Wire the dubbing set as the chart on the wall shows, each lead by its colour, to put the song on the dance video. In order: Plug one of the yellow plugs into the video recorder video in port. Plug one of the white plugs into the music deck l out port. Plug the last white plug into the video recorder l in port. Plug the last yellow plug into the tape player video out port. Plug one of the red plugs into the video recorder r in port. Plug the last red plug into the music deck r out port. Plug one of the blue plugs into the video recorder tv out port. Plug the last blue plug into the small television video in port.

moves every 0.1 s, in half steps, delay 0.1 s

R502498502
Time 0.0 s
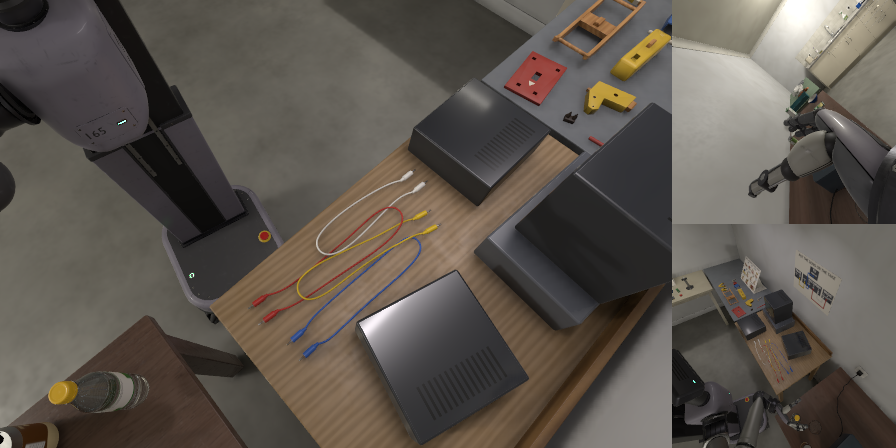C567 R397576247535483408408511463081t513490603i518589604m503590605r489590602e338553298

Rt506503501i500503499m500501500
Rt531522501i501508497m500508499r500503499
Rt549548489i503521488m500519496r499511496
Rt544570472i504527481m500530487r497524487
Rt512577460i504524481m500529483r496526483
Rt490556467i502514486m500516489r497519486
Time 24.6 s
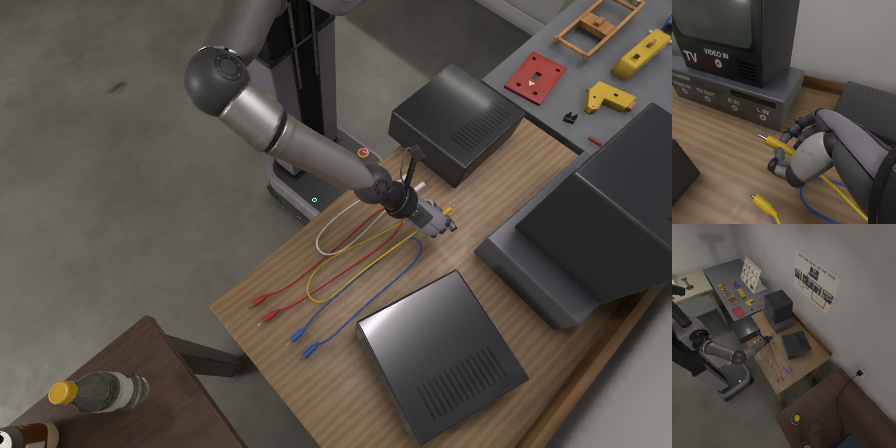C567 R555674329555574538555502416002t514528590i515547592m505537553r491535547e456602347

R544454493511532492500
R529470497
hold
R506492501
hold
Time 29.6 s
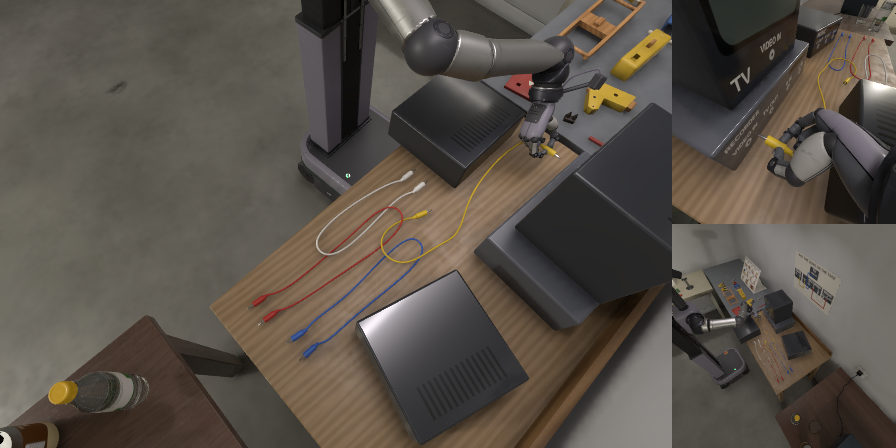C567 R616679369555577469427527438002t515528591i515547592m505537553r491536547e540619383

hold
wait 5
R498498500
hold
hold
R500498502
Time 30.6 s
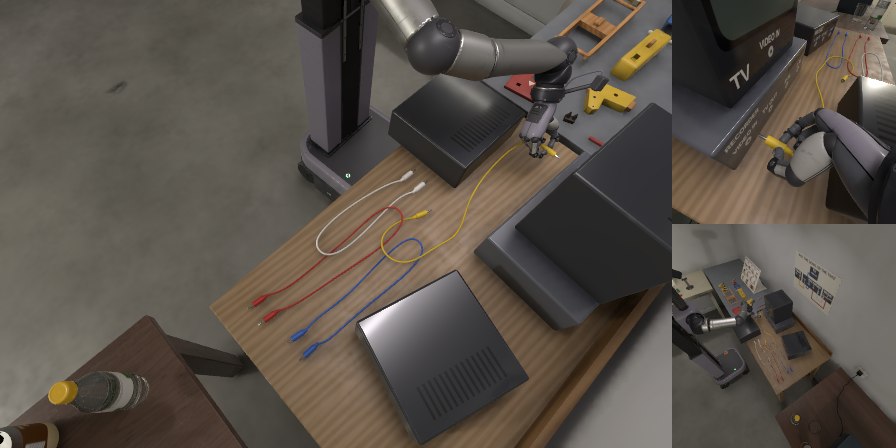C567 R616680369555578469426528438002t515528591i515547592m505537553r491536547e540619383

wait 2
R504510499502500502500
R507520495503498505500
R510530491505496505500
R511534492507496505500
R512534490507496505500
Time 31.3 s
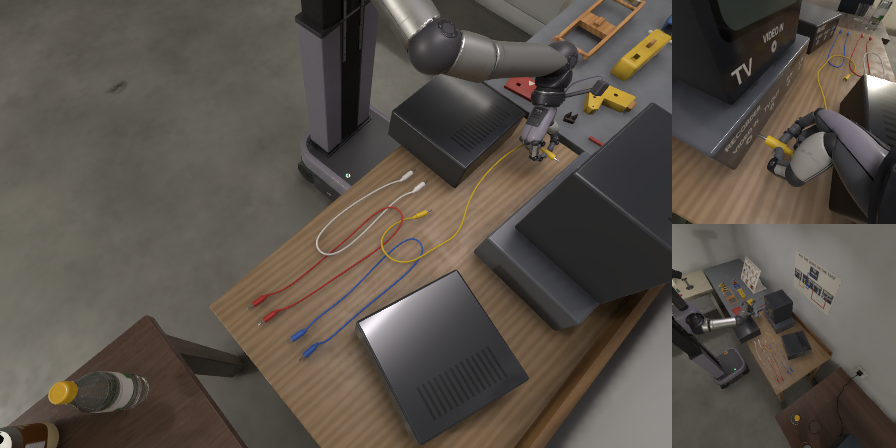C567 R617683368554579471426527438002t515528591i515547592m505537553r491536547e542621384

R510532491
R509528493504498503500
R505522497
R502514498
hold
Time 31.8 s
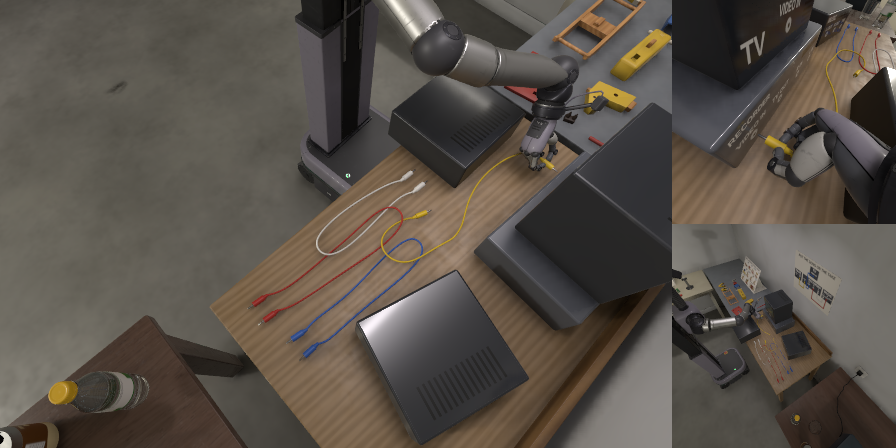C567 R619689366552581475427528438002t515528591i515547592m505537553r491536547e544623386

hold
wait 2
R502498500
R502498498500498500500
R505498497
hold
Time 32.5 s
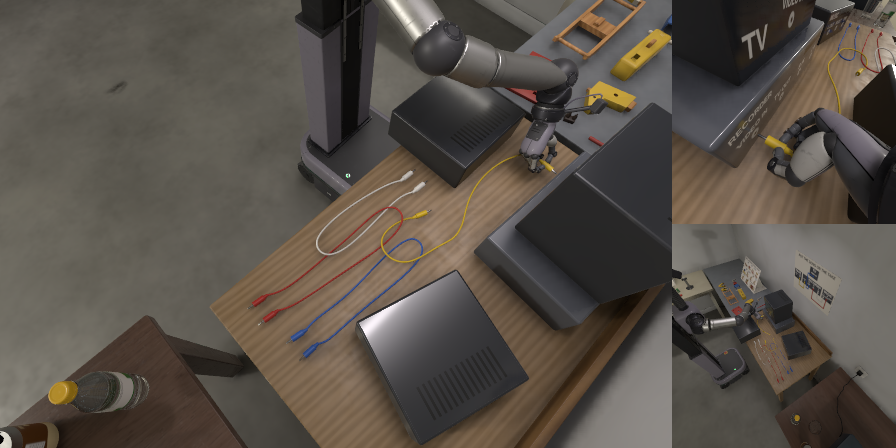C567 R619690366552582475427528438002t515528591i515547592m505537553r491536547e544624387

R505498497
R505498497
hold
hold
hold
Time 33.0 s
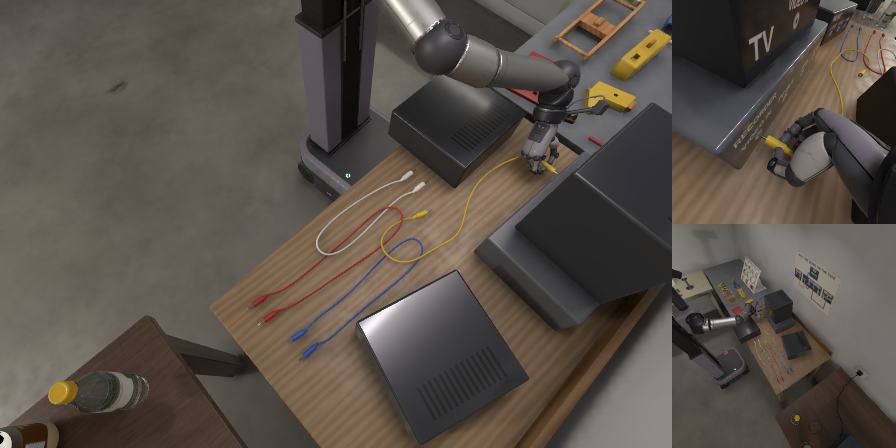C567 R620690365552582475427528437002t515528591i515547592m505537553r491536547e545624387

R502498498t502509495i502491494
R507498495t503515491i503486490m500500501
R510498491t503519489i504482487
R512496488m500501500
R517496485i504481486m500500499
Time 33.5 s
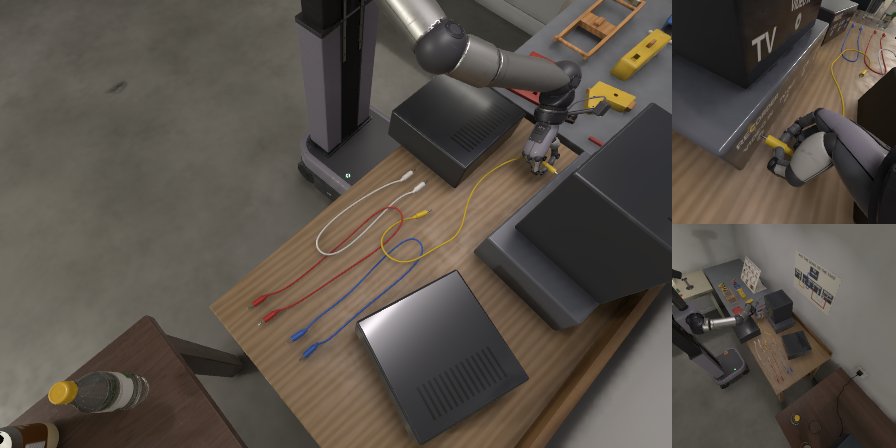C567 R621690364552582475427528438001t514529590i516547592m505537554r491536547e545624388

R519498483t504519489
R519496483
R519496481
R519498483
hold
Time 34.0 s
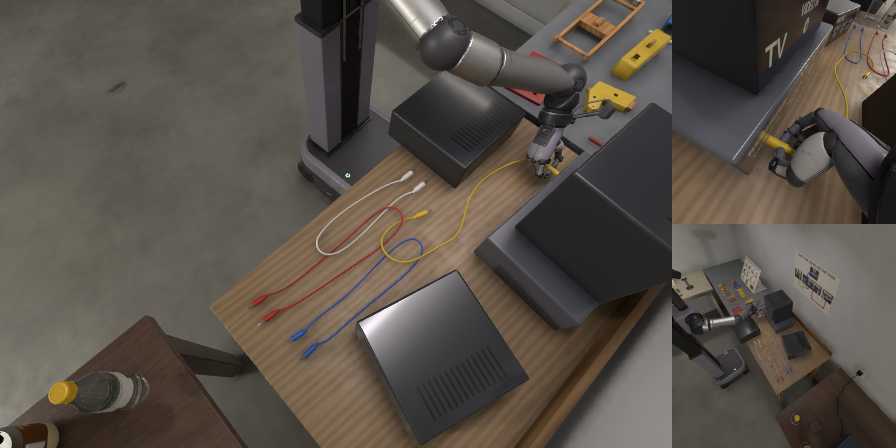C567 R622690362552582475427528438001t513529590i515547592m505538553r491536547e547624389

hold
hold
hold
R502498498
R495498507
R492498509
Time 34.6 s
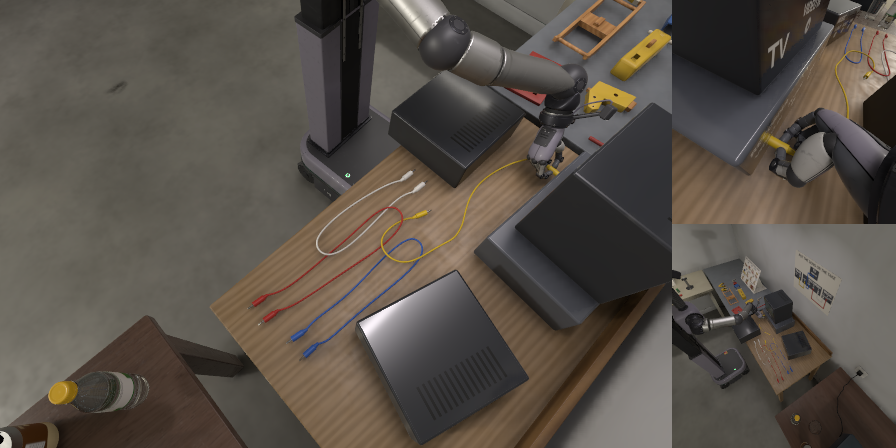C567 R622690362552581475427528438001t513529590i515547592m505538553r491536547e547624389

hold
Rt503519489
Rt501515491i503484489r500500499
hold
Rt502517489i504482487
Rt501509495i502490494
R500498502t501500500i500499500r500500501
Rt500498500i500501500
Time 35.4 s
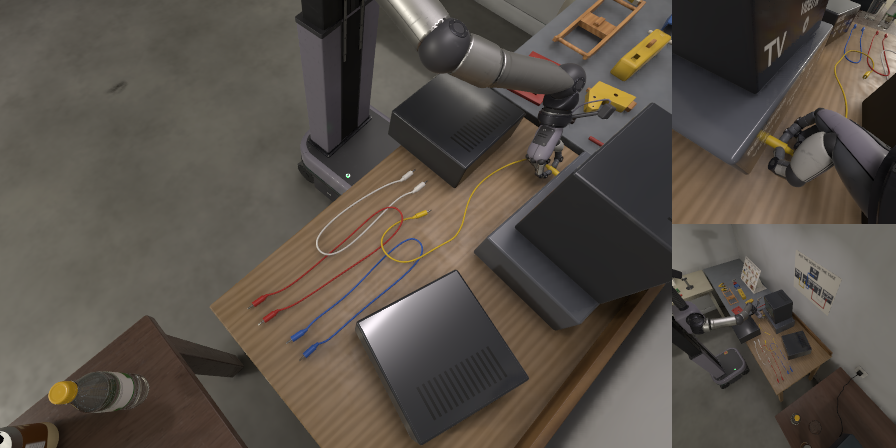C567 R622690362552582475427528437002t515528590i517547593m505538553r491536546e546623388

R502498500t500497500i499503500
R497480506498500500500t499497499i499504499e491496492
R489448516496502497500t500493501i499509499m500499502r500499502e479484480
R484414524487504490500t500495501i499508499m500500505r500498505
R484396524479508480500t500498500i499505499m500500506r500498506
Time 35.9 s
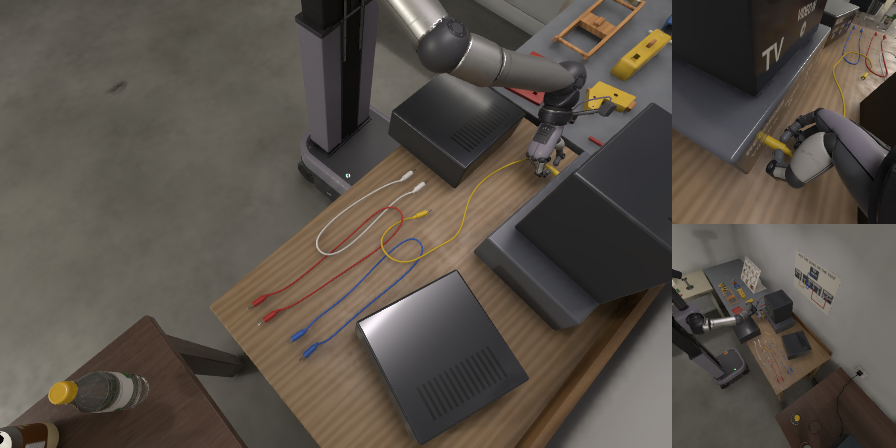C567 R621686363553581474427528437010t514523590i515554592m505537554r491536548e544621386

R487396520472512475500m500500505r500499505
R490408514472512475500m500500505r500499504
R494430509477510480500
R497458506m500500503
hold
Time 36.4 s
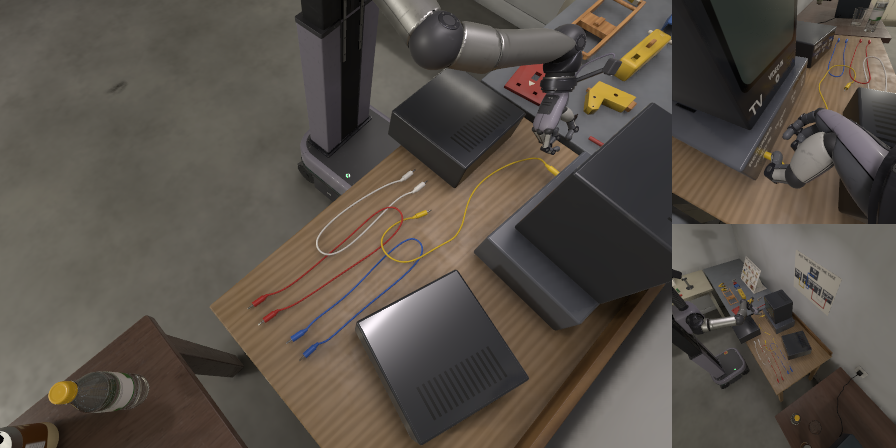C567 R619667366562567458427528438012t514522590i514557591m505537561r491533555e540615382

hold
hold
hold
B501499495
B506498482
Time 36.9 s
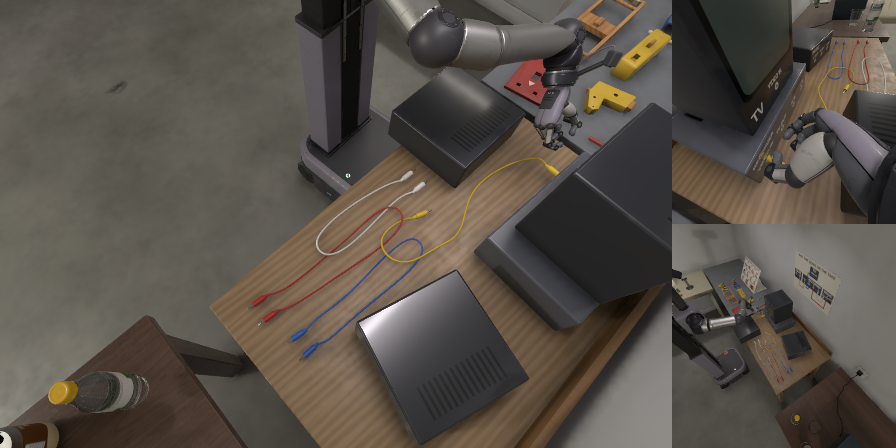C567 R618666365562565456426528438012t514522590i514557591m505537562r491533555e540615382

B511495464
B516493449
B518492442
B517492444
B514493454
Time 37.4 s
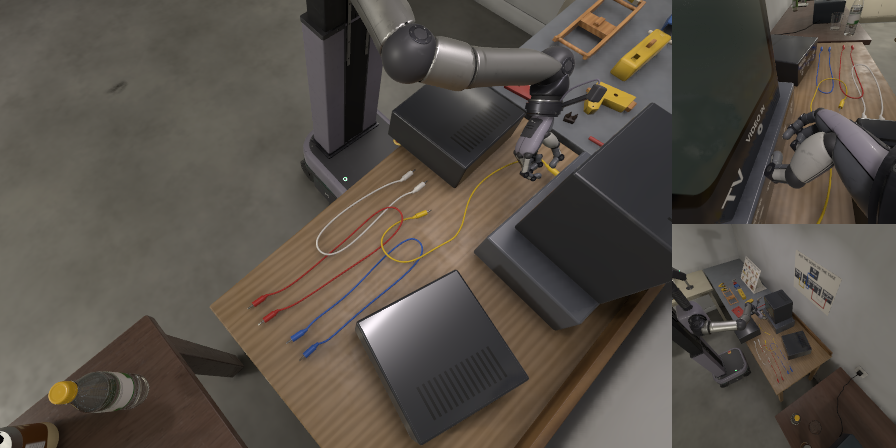C567 R599666341553565446417528452012t514522590i514557591m505537562r491533555e525615372

B509496470
hold
hold
hold
hold
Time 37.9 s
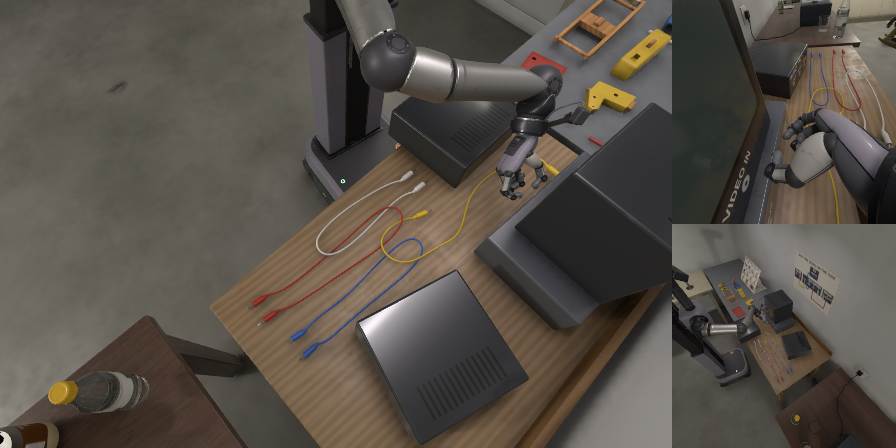C567 R593666336550565443414528456012t514522590i514557591m505537562r491533555e520615369

hold
R496502501500492500500
R489502504498484502500
R485504504496476501500
R483506503495472503500
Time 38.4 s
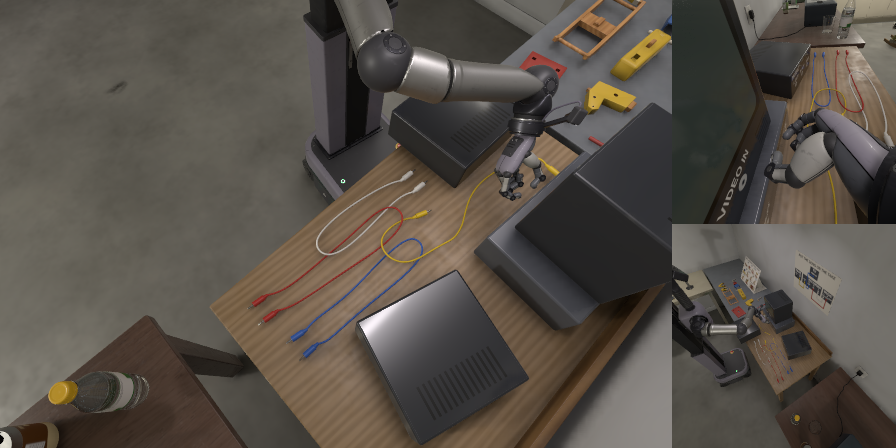C567 R592667336554565446417527451012t514522590i514557591m505537562r491533555e517614369

R480510501495466503500
R475512502495458503500
R471514501495452505500
R469514503495450505500
R469514503493448505500
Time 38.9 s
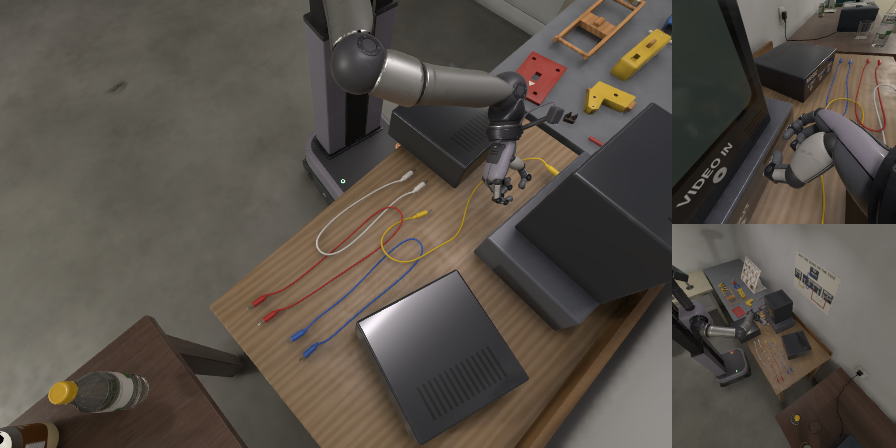C567 R587669336565565461434523428012t514522590i514557591m505537562r491533555e504612366

R469514503493448503500
R469514501494448501500
R469514501494448501500
R471514501492448501500e425500510
R471514503492448501500
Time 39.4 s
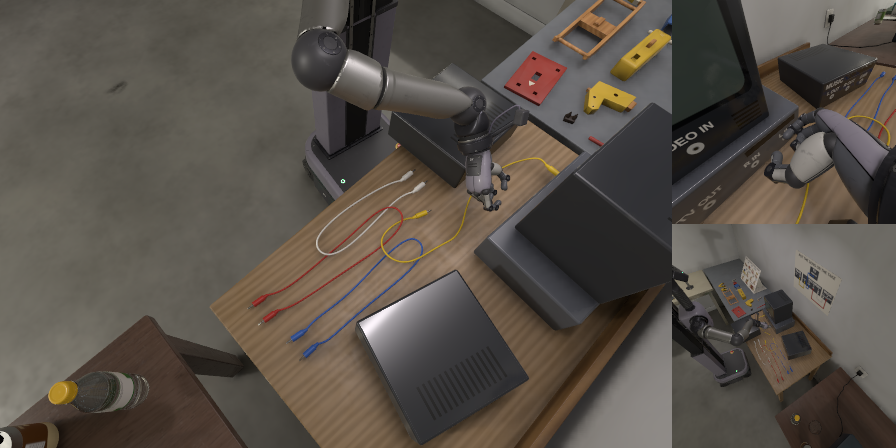C567 R581672337574565483463518409012t514522590i514557591m505537562r491533555e489611367

R471516503492450501500
R469514503492448501500
R465514506491448503500
R460512508491448505500
R455512513493450507500
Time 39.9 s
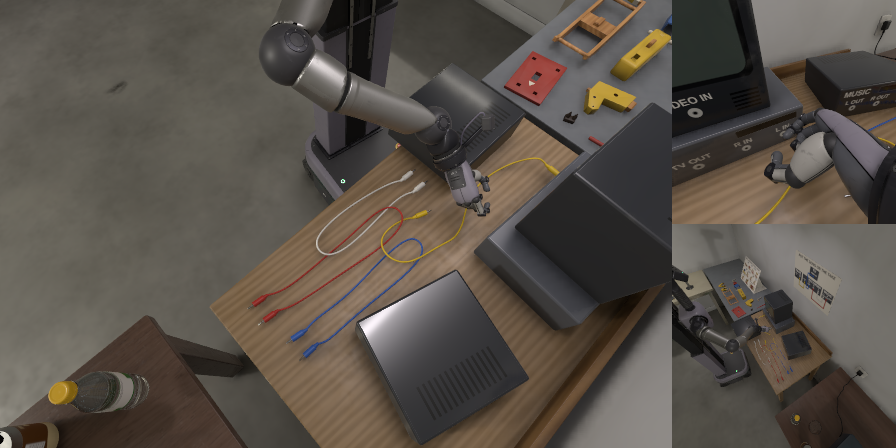C567 R575676338575566507498512401012t514522590i514557591m505537562r491533555e477610370

R451514514493450507500
R449512516490450509500
R448512518490450509500
R448512520490450509500
R448512520490450509500
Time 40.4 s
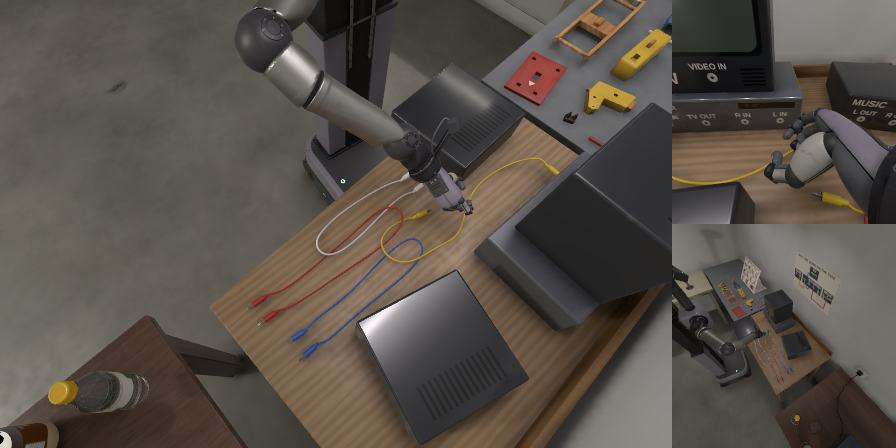C567 R564678342565571527531507405012t514522590i514557591m505537562r491533555e470606373

R448512520491450507500
R448512520489450506500
R448514520489450504500
R448514520489450504500
R448514520487450504500
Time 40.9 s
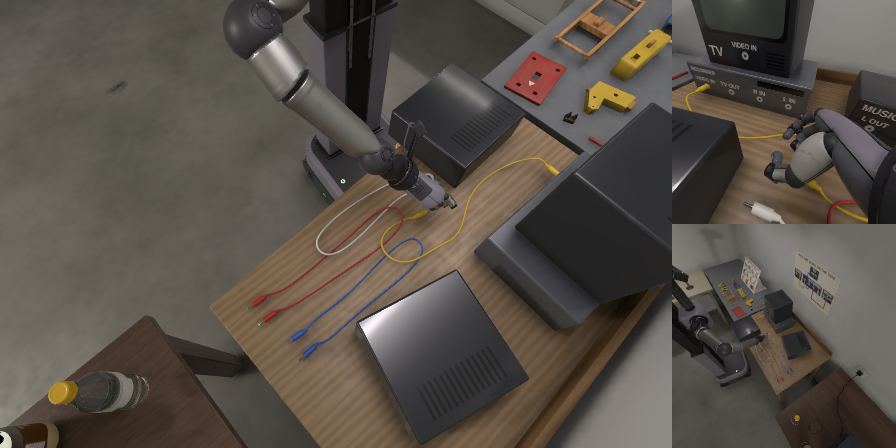C567 R553681346550576542562502421012t514522590i514557591m505537562r491533555e467602374

R448512520487450504500
R454512519489454504500
R461510516491462503500
R469508513493470503500
R478504511496478501500
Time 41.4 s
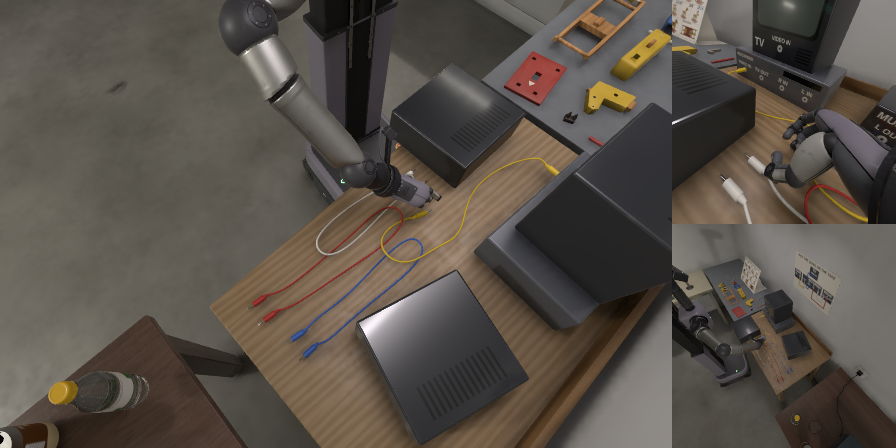C567 R543684350534580549583499444012t514522590i514557591m505537562r491533555e465602375

R487502508
hold
hold
hold
hold
R510516512498498500500t500499500
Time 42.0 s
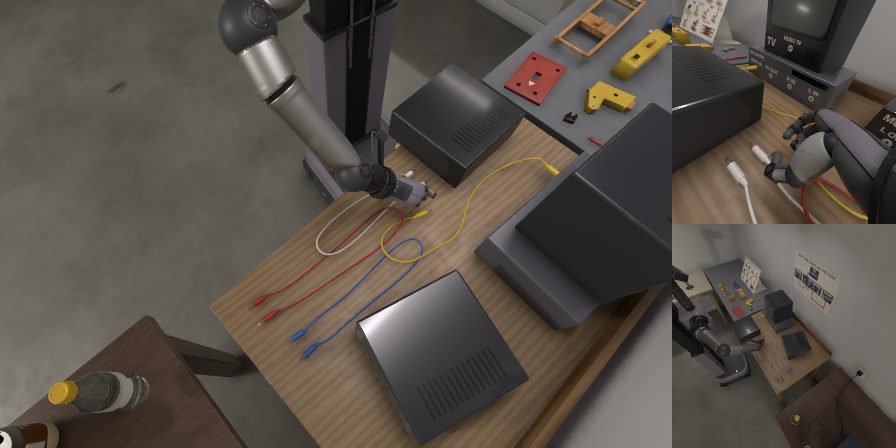C567 R542685350532581550585498448012t514522590i514557591m505537562r491533555e465602375

R519532521498496502500i500501500
R522544528
R520548526498496500500
R515544519500498500500
R510536514
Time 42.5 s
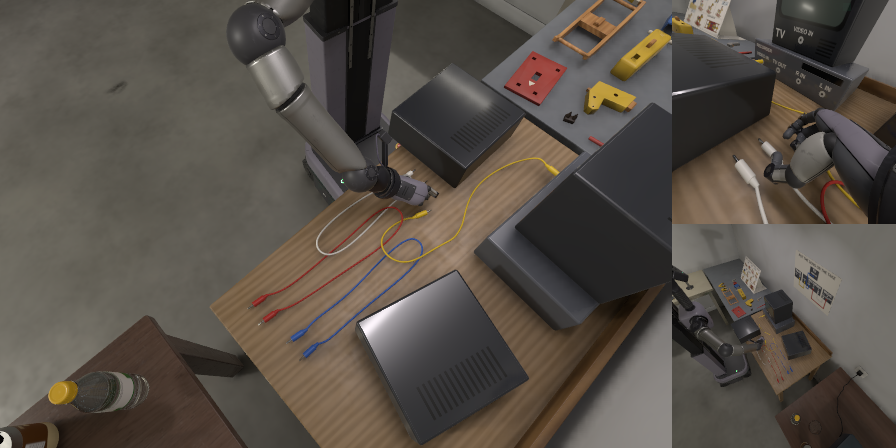C567 R545692354531581550586498450013t514522590i514558591m505537562r491533555e468607374

R505528507
R503520505
R502512502
hold
hold
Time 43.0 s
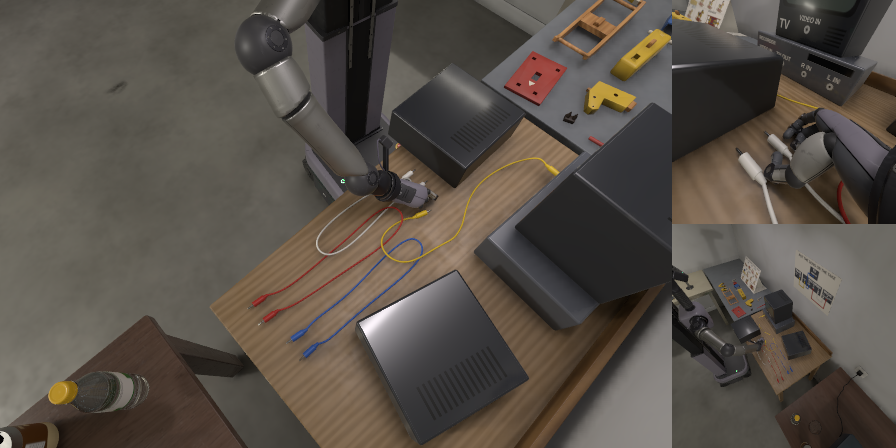C567 R546697355531581550586498450014t514521590i514558591m505537562r491533555e470609373

hold
Rt500499501
hold
Rt500504500i500495500
Rt500505500
hold
R502500502i501495500
Ri501495500
Rt500498500i501495500
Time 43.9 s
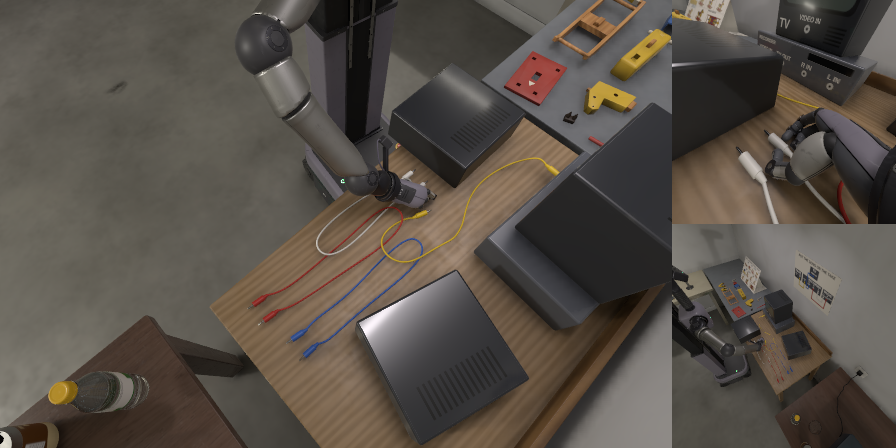C567 R546697355531581550586498450006t515526590i515552592m505537562r491533555e470609373

Rt499496500i500495500
Rt500499500i500499499
Rt500504499i500497498m500500498r500501499
Rt500507498i501496497m500500497r500500497
Ri501495497
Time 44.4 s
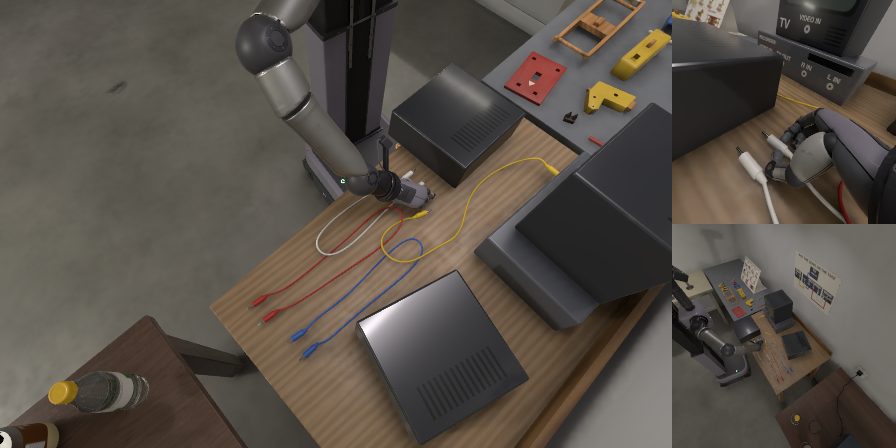C567 R546697355531581550586498450004t515526590i515548591m505537561r491534554e470609373

Rt501507498i501494497m500500497r500500498
Rt501504499i501496498m500500497r500500498
Rr500500498
Rt501502500i501497499m500500497r500500498
Rt501503499i501496498r500500498
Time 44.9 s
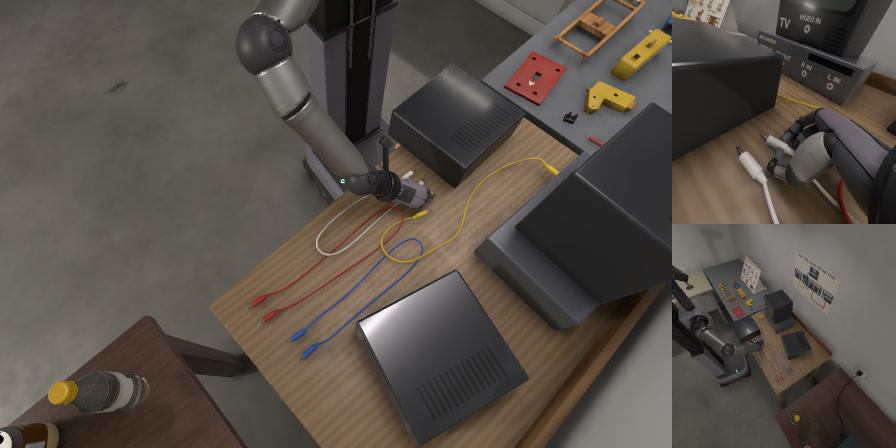C567 R546697355531581550586498450003t515527590i516548591m506537557r491534551e470609373

R502494502m500500498r500501498
R500472498t500502499i500497498m500500498r500501498
R499448494500504500500i500497499
R496436487502518498500r500501499
R493440483505532495500m500500501r500501500
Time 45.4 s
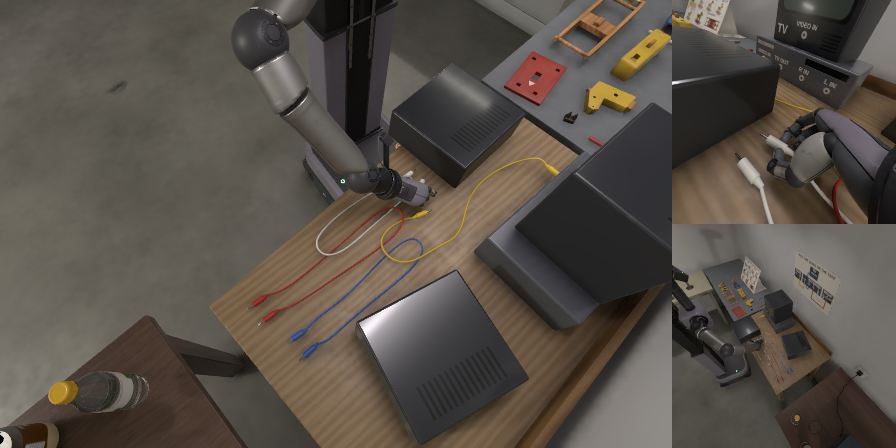C567 R546691354532581549585498447003t514527590i516548591m506537554r491535548e468606374

R490454476507542493500t501503500
R488466472507548493500
R487472469507550493500
R487474469507550493500
R487476469508550491500
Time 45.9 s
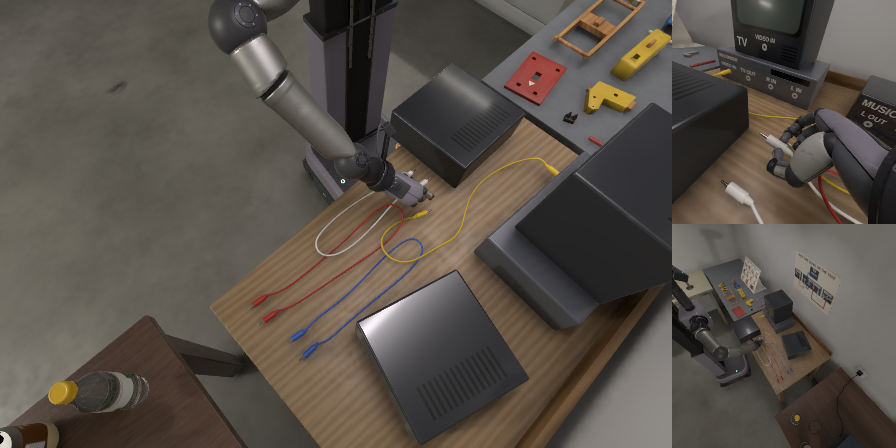C567 R544683348550577540564498423003t515527591i516548592m506537555r491536549e459604379

R489476468508550491500
R489476470506552491500
R489476470504552490500
R486478471504552490500
R485476469504550490500
